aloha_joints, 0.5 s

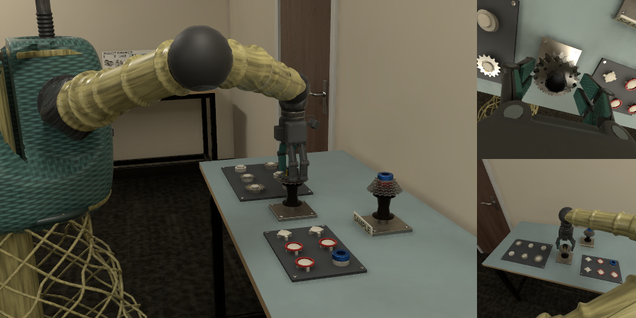R joints 139 67 35 120 -78 -74 55, 607 -400 123, 0 1 -100, -21 -98 -1, 82. Torso joints 617. Base. Camera -95 -1578 564, 40 87 -28, 91 -42 -3
[2.422, 1.161, 0.619, 2.088, -1.361, -1.297, 0.958, 0.73, 0.617, 0.000, 0.000, 0.000]

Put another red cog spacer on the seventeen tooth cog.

[2.530, 1.319, 0.616, 2.045, -1.384, -1.463, 0.823, 0.57, 0.618, 0.000, 0.000, 0.000]
